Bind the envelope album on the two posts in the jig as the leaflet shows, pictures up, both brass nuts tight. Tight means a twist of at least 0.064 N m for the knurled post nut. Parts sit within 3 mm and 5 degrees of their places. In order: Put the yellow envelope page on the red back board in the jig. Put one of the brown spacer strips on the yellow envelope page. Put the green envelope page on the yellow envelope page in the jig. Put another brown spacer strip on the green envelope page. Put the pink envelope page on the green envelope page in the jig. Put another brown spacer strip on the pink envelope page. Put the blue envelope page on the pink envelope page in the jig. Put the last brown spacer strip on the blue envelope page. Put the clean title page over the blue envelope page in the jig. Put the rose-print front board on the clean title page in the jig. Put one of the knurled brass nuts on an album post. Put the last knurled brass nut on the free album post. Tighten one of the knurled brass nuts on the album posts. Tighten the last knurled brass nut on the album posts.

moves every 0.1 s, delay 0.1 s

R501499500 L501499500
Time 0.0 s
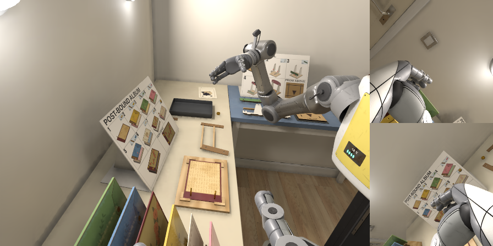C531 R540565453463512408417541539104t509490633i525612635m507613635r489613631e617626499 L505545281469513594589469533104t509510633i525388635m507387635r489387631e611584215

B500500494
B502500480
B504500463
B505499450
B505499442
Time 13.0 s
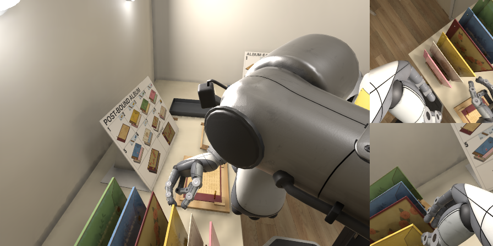C531 R498614344473544414414530542017t516534634i526567635m507567635r489544572e564625447 L524571322509565576508424564010t515469634i517431635m507453580r489457571e576527234

R498498484e490489492
R499499486499499500500t500502500i500499500m500498500e491489495
R499500493498494501500t501505500i500496500m500495500e495492505
R498500501497489501500m500495500
R498500505496487501500t501504500i500496500m500495500
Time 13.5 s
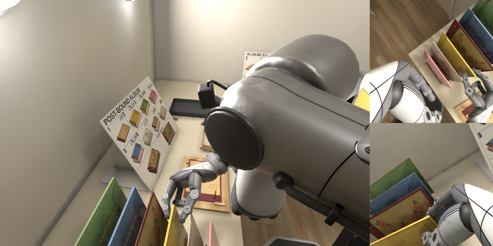C531 R497614335476542413413530538014t516536634i526566635m507565635r489544572e560620444 L524571322509565576508424564010t515469634i517431635m507453580r489457571e576527234

R498500505496488501500t501504500i500496500m500495500
R499499504497492500500i500496500m500495500
Rt500499500i500496500m500495500
Ri500495500m500500499
Ri500495500
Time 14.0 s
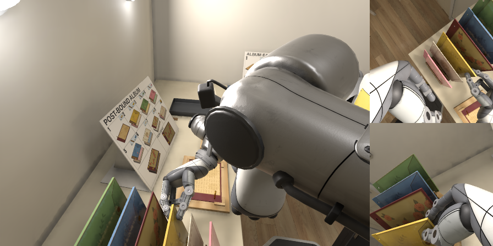C531 R496614336491538408408532522004t517539635i526560635m507559636r489544572e560618450 L524571322509565576508424564010t515469634i517431635m507453580r489457571e576527234

Rt501506499i500500499m500498499r500500499
R501498502t501511498i499500499m500494499r500500497
R499493502t502513496i499498498m499493498
R497486501t501511496r500500497
R497484501t501511497i499495499m499493497r500500497
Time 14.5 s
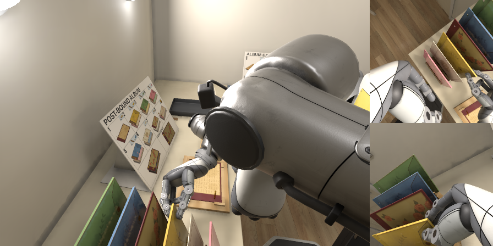C531 R496613336491538408408531522002t517540635i525558635m507558636r489544569e560617451 L524571322509565576508424564010t515469634i517431635m507453580r489457571e576528234

R497485502t501511497i499495499r500500497
R498490502t501511497r500500497
hold
Rt501511496r500501497
Rt501511496r500501497
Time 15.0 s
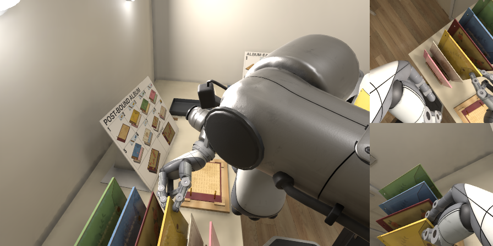C531 R494607337491538408408531522002t517539635i526558636m506557636r489544565e557614450 L524571322509565576508424564010t515469634i517431635m507453580r489457571e576527234

R502499502t501511496r500501497
R503499511t501511497r500501498
R505499523t501511497i499496498r500501498
R507498537t501511497r500501499e514504529
R508498547t501512496r500501499
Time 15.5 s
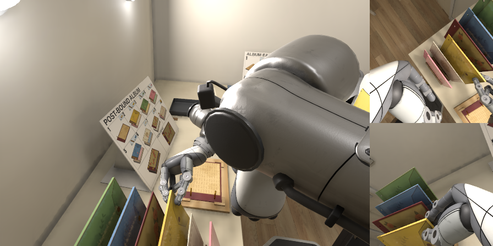C531 R495607343491538408408531522002t517539635i526557635m506556635r489546561e559614455 L524571322509565576508424564010t515469634i517431635m507453580r489457571e576527234

R508499552t501511496
R508500553t501511496
R508499553t500511497
R509499552t500511497e527498539
R508500553499500499500t500511497e528497536
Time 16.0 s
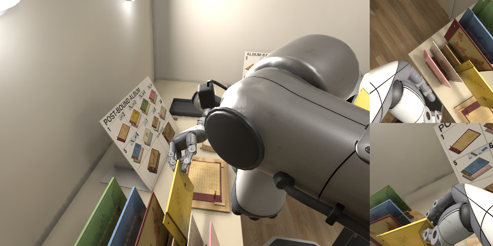C531 R499607372491538408408531522002t517539634i526558635m506556635r489547560e571614477 L524571322509565576508424564010t515469634i517431635m507453580r489457571e576527234

R506501551499500496500t500511497e526494532
R502503544498499490500t500511497m500494497e518492523
R498506534497499485500t500512496
R495507526497500483500t500512496
R494508521498501483500t500512496
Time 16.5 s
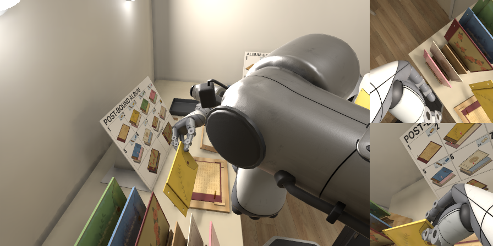C531 R500610395497536407414547521002t517539635i526558635m507556635r489547560e582611493 L524571322509565576508424564010t515469634i517431635m507453580r489457571e576528234

R495508518498500482500t500511497
R496507518497500482500t500511497
R497507518497501482500t500511497
R499508517497501482500t500512496i499497499
R501508517498500483500t500512496
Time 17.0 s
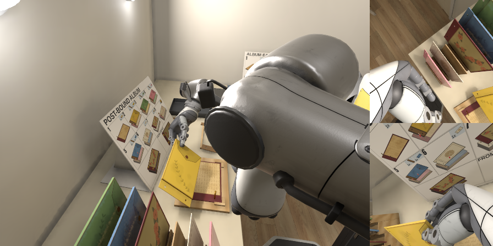C531 R497614405507530405436575519002t517539635i526557635m507556635r489547560e580607493 L524571322509565576508424564010t515469634i517431635m507453580r489457571e576528234

R504508516498500483500t500512496
R509508516497500482500t500512496
R512508516497500482500t500512496
R516508515498500483500t500512496
R521508514498500483500t500512496
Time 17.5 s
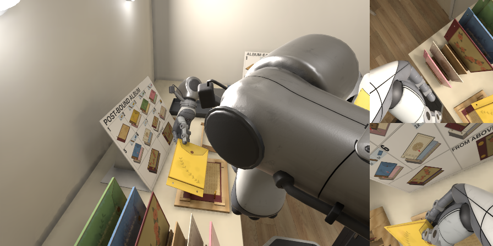C531 R501619413516521404465592515002t517539635i525558635m507556635r489547560e580606494 L524571322509565576508424564010t515469634i517431635m507453580r489457571e576528234

R525509513497500482500t500511496
R526509513497500482500t500511496
R523508512498500485500t500512497
R519506509498500488500t500512497
R512503505499500493500t500512497
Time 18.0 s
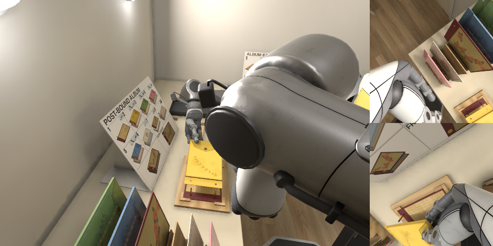C531 R513623420519512403493599511002t517539635i525558635m507556635r489547560e585607497 L524571322509565576508424564010t515469634i517431635m507453580r489457571e576528234

Rt500512496
R501499500500499500500t500512496
Rt500512496
R501500500t500512496
R500505500499500501500t500512496
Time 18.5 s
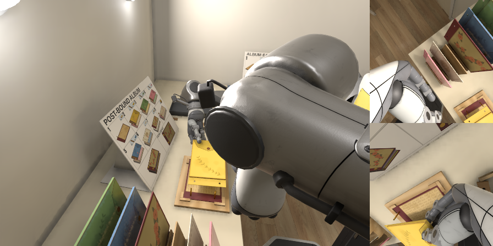C531 R516624421521510403499599510002t517539635i525558635m507556635r489547560e586607498 L524571322509565576508424564010t515469634i517431635m507453580r489457571e576528234

R499511500498501502500t500512496
R498513500498501503500t500512496
R498511500499501503500t500512496
R500506500t500512496 L501499500
R501501500t500512496
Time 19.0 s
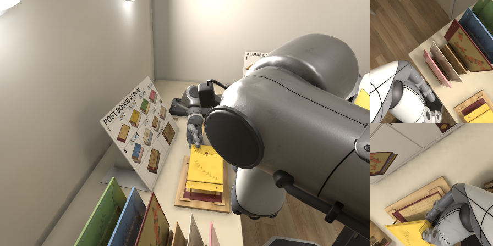C531 R514629421519509402496600508002t517539635i525558635m507556635r489547560e588611497 L524571322509565576508424564010t515469634i517431635m507453580r489457571e576528234

Rt500512496
Rt500512496
Rt499512496
Rt499512496i500497499
Rt499512496
R501499499t499512496
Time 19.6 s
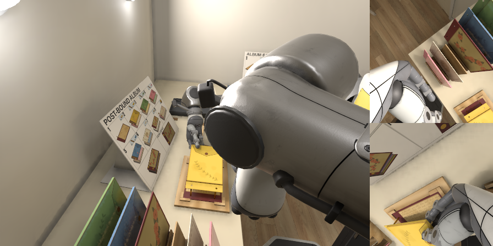C531 R514630421519509402496600508002t517539635i526558635m507556635r489547560e588611497 L524571322509565576508424564010t515469634i517431635m507453580r489457571e576528234

Rt499512496m499494497
Rt499512496i499498499
Rt499512496
Rt499512496
R501501501t499512496
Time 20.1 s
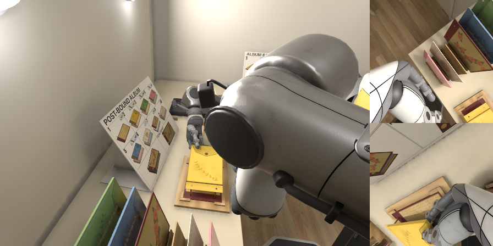C531 R514630421519509402495600508002t517539635i525558635m506556635r489547560e588611497 L524571322509565576508424564010t515469634i517431635m507453580r489457571e576528234

R500504501t499512496
R500505501t499511496
R501504501t499511496
R501503500t499512496
R500501500t499512496
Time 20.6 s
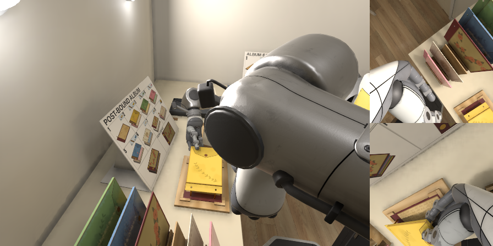C531 R514632421519509402496600508002t517539634i525558635m506556635r489547560e588612497 L524571322509565576508424564010t515469634i517431635m507453580r489457571e576528234

R500500500t499512496
R501500500t499512496
R503501500t499512496
R504501500t499512496
Rt499512496
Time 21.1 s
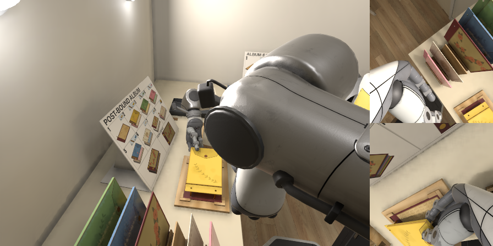C531 R514633421519509402495600508002t517539634i525558635m506556635r489547560e588612496 L524571322509565576508424564010t515469634i517431635m507453580r489457571e576528234

R500501500t499512496
R499503500t499512496
R500503500t499512496
R501503500t498512496
R502503500t498512497
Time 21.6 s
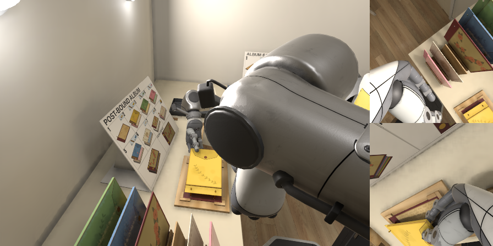C531 R514634421519509402495600508002t517539634i525558635m506556635r489547560e588613496 L524571322509565576508424564010t515469634i517431635m507453580r489457571e576528234

R502502500t498511497
Rt498512497
Rt498512496
Rt498512496
Rt498512496
R501500500501500500500t498511496
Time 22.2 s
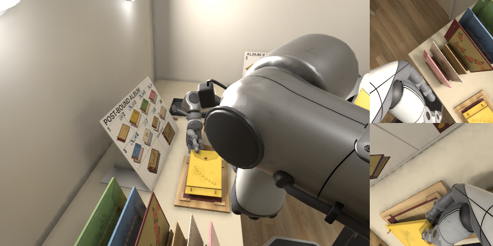C531 R514635421519509402495600508002t517539635i525558635m506556635r489547560e589613496 L524571322509565576508424564010t515469634i517431635m507453580r489457571e576528234

R501501500505500500500t498511496
R500502500509500499500t498511496
R501502500510500498500t498512497
R501502500510500499500t498511497
R501503499510500499500t498511497
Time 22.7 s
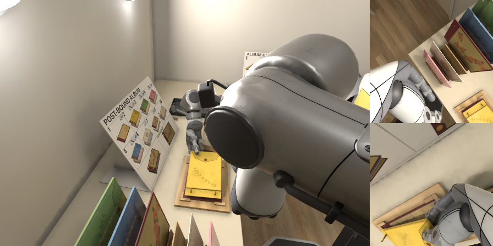C531 R514637421519521404497598521002t517539635i525558635m506556635r489547560e587610497 L524571322509565576508424564010t515469634i517431635m507453580r489457571e576528234

R500502499510500499500t498511496
R501503499510500499500t498511496m500493496
R501503499510500498500t499505498i500499499m500496498
R501502499510500498500t500500501i500499500m500499500e489494494
R500501497510500499500t500499500i500501500m499500500
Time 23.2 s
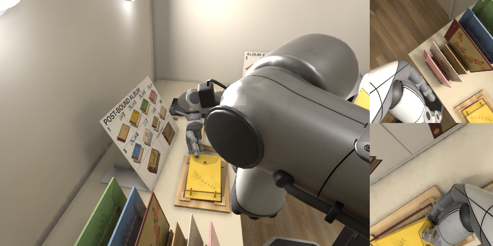C531 R514640421520538410500592539003t517539634i526559635m507557636r489547560e582604497 L524571322509565576508424564010t515469634i517431635m507453580r489457571e576528234

R501500496511500499500t500499500
R501498495512500498500i500502500m500500499
R501498496512500498500t500499500i500502500m500500499
R500499496512500499500t499496500i500505500m500505499r500500501
R500499496512500499500t499492499i500508500m500511499r500498505
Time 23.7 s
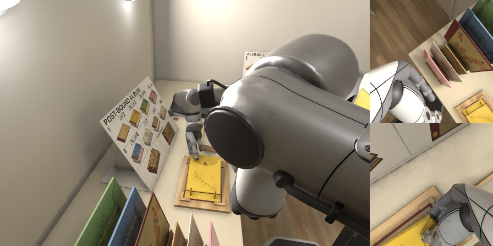C531 R514641419521555419502582557008t516537635i526561635m507560636r489547560e576599494 L524571322509565576508424564010t515469634i517431635m507453580r489457571e576527234

R501498500509499499500t499492499i500508500m500513499r500497507
R502498507505499499500t500497500m500507500r500497507
R503499512t500501500m500501500r500499506
R504498514
R503490514
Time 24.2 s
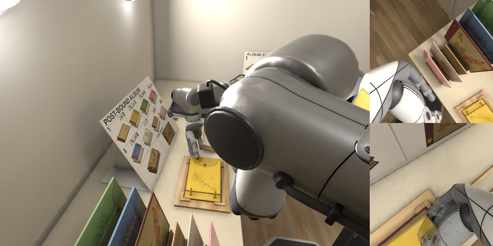C531 R514641422522564426503575566024t515531634i526569635m507571635r489543569e573594493 L524571322509565576508424564010t515469634i517431635m507453580r489457571e576527234

R503478514r500500501
R506466514
R511458516e506474514
R512459515e507469515
R511469512
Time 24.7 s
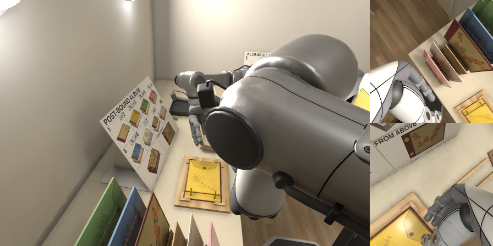C531 R518625431521564426503575566022t515531634i526570635m507570635r489543571e576586499 L524571322509565576508424564010t515469634i517431635m507453580r489457571e576527234

R508481507
hold
R501498500
hold
hold
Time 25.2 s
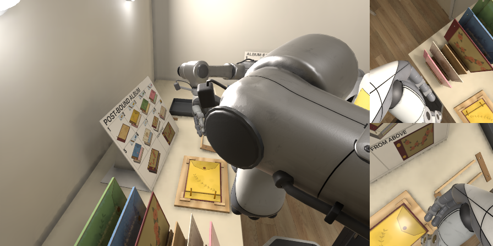C531 R520618433522564426503575566022t515531634i526570635m507570635r489543571e578580502 L524571322509565576508424564010t515469634i517431635m507453580r489457571e576527234

Rt500499500i500502501m500499500
Rt498490502i499513503m499492496
Rt496476502i497528503m499478474
Rt495466500i494534500m500477455
Rt495469497i494528496m501488456
Ri494515496m501499473
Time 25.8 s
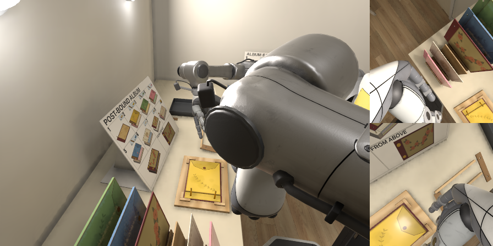C531 R520619433522564426503575566055t511503636i521602637m506546599r489543571e578580502 L524571322509565576508424564010t515469634i517431635m507453580r489457571e576527234

hold
Ri498502499m500500496
hold
hold
R505501502504503502500t500502501i499497501
R510502504509506504500t501506500i500491501
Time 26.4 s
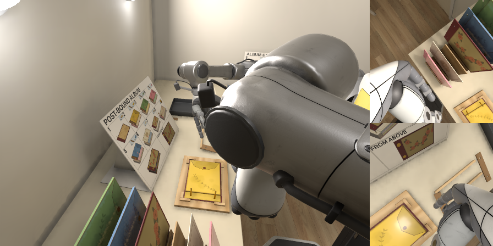C531 R520619433522564426503575566073t509490633i517612634m506547580r489543571e578580502 L524571322509565576508424564010t515469634i517431635m507453580r489457571e576527234

R513502505512507505500t502509500i500488501
R513502504514507505500t501510500i500488500e502484504
R513503504515508505500i500490500e500477503
R513504504515508505500t501504499i500490500
R513504504514507505500t501506500i500489500
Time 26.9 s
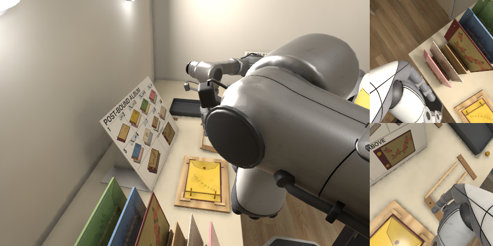C531 R525621436506580441506559580054t511502634i516596635m506547580r489543571e581572505 L524571322509565576508424564010t515469634i517431635m507453580r489457571e576528234

R513505504514507505500t502509500i500489500e494488496
R512506504514508505500t502510500i500489500e492482495
R512507503514508505500t502511500i500489500e489483492
R513507502515508505500t502511500i500489500e486485489
R512508503515507505500t502509500i500493500e484486487
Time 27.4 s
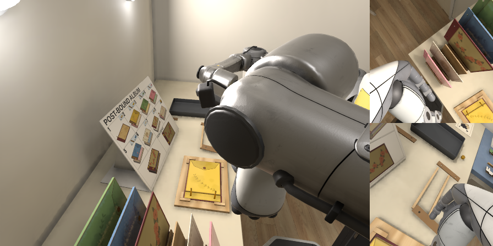C531 R531625439490593464515537592033t513514634i516579635m506547580r489543571e578564504 L524571322509565576508424564010t515469634i517431635m507453580r489457571e576528234

R511508503514507505500t501508500i500495500e483488485
R511509503514508505500t501508500i499496500e480489481
R512510503515508505500t502509500i500497500e479493480
R511509502514508505500t500502500i500495499e478494477
R510508502513507505500i500499500e480494479
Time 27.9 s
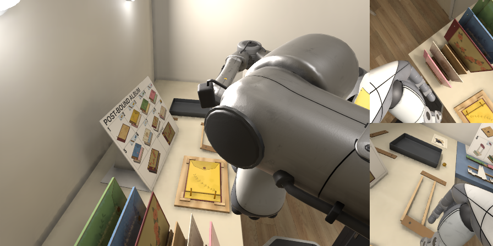C531 R536631442476597493526513596015t515527634i516571636m507547580r489543571e569558495 L524571322509565576508424564010t515469634i517431635m507453580r489457571e576527234

R508506502511505504500t500501500e482493479
R506504501506503502500t500501500i499500500e489495487
Rt500506499i500495498m500500499r500500499
Rt500501500i500501500m500501500r500500501
Ri500501500
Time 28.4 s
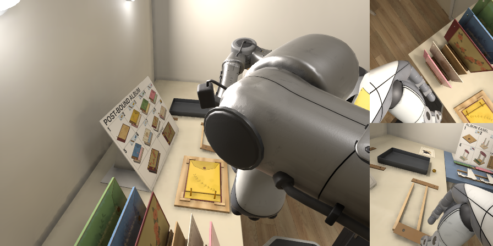C531 R539634443470595510533500594012t515529634i516568635m507547580r489543571e562555487 L524571322509565576508424564010t515469634i517431635m507453580r489457571e576527234

Rt500502500i500498500m500501500r501500500
Rt500508498i501491498m500500496r500500497
R501500501t500509498i501491498
Rt499499501i499505501m500500502r500500501
Ri499508502m500500502
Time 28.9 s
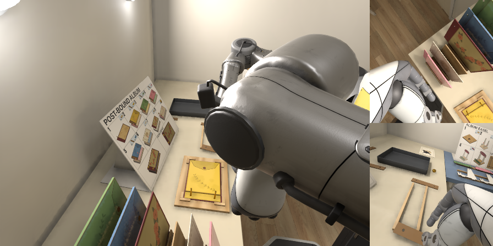C531 R539634443471595510533500594002t516536633i518561634m507547577r489543569e562555487 L524571322509565576508424564010t515469634i517431635m507453580r489457571e576527234

Rm500500502
Rm500500501
hold
R501504499503500499500t500497500i500503500
R500512498509500498500e482502476
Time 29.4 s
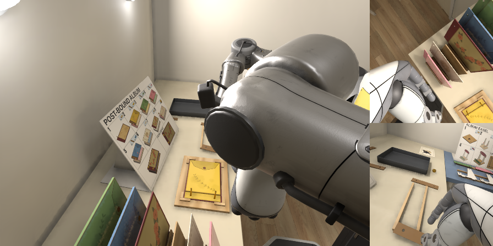C531 R539634443471595510533500594010t515532634i517569635m507547580r490543571e562555487 L524571322509565576508424564010t515469634i517431635m507453580r489457571e576527234

R499518497513500497500e475502464
R499521496515500497500e474505460
R500519497512499498500e479505464
R501513500507499499500e488502478
R502509502e495501491
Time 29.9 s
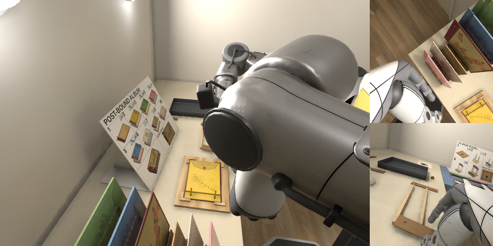C531 R539644442475592531532477592014t515529634i517571635m507547580r490543571e551557470 L524571322509565576508424564010t515469634i517431635m507453580r489457571e576527234

R502508503e497500493
R502505503e498498495
R501502501
hold
hold
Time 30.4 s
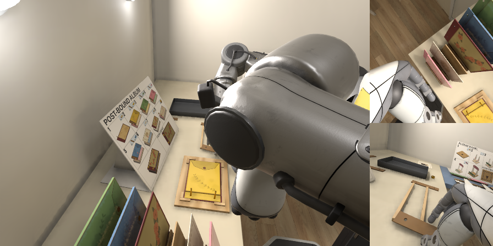C531 R539647443475591532532476592013t515530634i517572635m507547580r490543571e549557467 L524571322509565576508424564010t515469634i517431635m507453580r489457571e576527234

Rt501504500i500497500
Rt501505500i500495500
Rt501505500
Rt501504500i500495500
Rt500503499i500496499
Rt501506498i501493498m500500496r500500497
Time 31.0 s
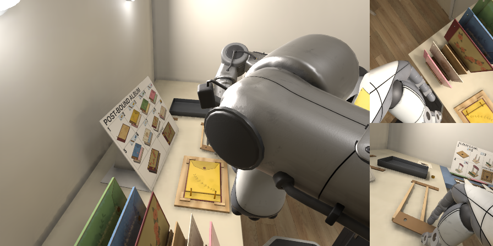C531 R539647443475591532532476592008t516534635i517568636m507547580r490543571e549557467 L524571322509565576508424564010t515469634i517431635m507453580r489457571e576527234

R501498501t500506498
R501495501t501507499i501492498r500500497e499492496
R501492500t500506499m500500497r500500497e499487496
R501490500t500504499i500498499m500500497r500500497e499486494
R501485501t500503499i500499500m500500497e500479493
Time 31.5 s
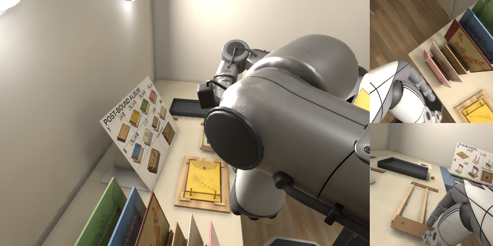C531 R539645443475591532532477592003t516537634i517563635m507548575r490543567e549554466 L524571322509565576508424564010t515469634i517431635m507453580r489457571e576527234

R501477501t500503499r500501498e501467489
R501475500e502463487
R501478500t500504499r500501500e503471490
R501486500e503484497
R500494501
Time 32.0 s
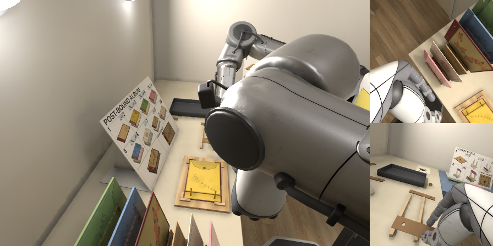C531 R539634443475591532532477592003t516537634i517564635m507548573r490545565e550538461 L524571322509565576508424564010t515469634i517431635m507453580r489457571e576527234

hold
R501499501500501500500
hold
hold
R498497492498499501500
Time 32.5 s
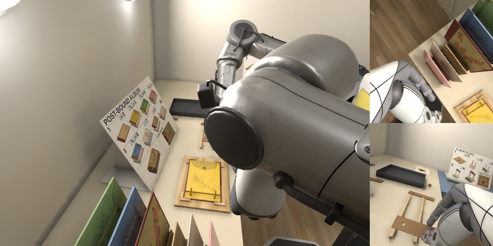C531 R539633443475591532532477592003t516537634i517564635m507548573r490545565e551536461 L524571322509565576508424564010t515469634i517431635m507453580r489457571e576527234

R495493481496498501500
R492489468493498502500
R489486459491498503500
R488486455490497503500
R488487454489497503500
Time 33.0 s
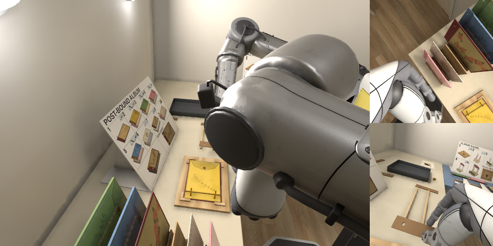C531 R535629430472593523530486594003t516537634i517564635m507548573r489545565e549534456 L524571322509565576508424564010t515469634i517431635m507453580r489457571e576527234

R488490453489497503500t500504499i500496499
R487494453489497503500t500505499r500500499e495499479
R487498453489497503500t501506499i501495499m500500499
R487501453489497504500t501507498i501494498m500500498r500501498
R487503453489496504500t501508498m500500498
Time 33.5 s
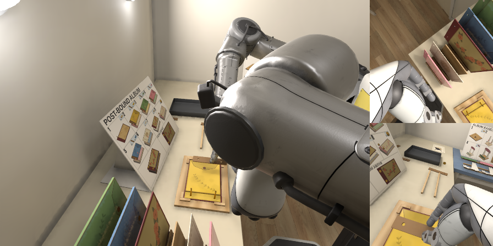C531 R527625400466594501525508596002t516537634i517563635m507548573r490545564e547533444 L524571322509565576508424564010t515469634i517431635m507453580r489457571e576528234

R488504456489496503500t501508498m500500498r500501498
R491504465491498502500t501508498
R495503476494498502500
R498501489
R500499498498500501500t500507498i500496499
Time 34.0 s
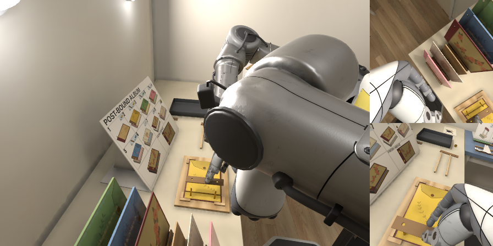C531 R521627380463592487521522595002t516537634i517563635m507548570r489546562e544537434 L524571322509565576508424564010t515469634i517431635m507453580r489457571e576527234

R501499501t500505499i500498500m500500501r500499501
Rr500499502
R501500501m500500502
R501505501498499501500r500500502
R502510502497499502500
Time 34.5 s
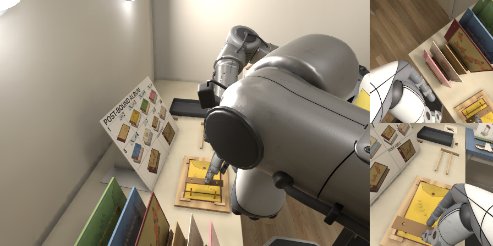C531 R521627379462591485520524595002t516538634i517564636m507548572r489545564e544538434 L524571322509565576508424564010t515469634i517431635m507453580r489457571e576528234

R502513503496499503500
R502514503496499503500
R502513502496499502500
R502510502497500501500
R502506502498500501500
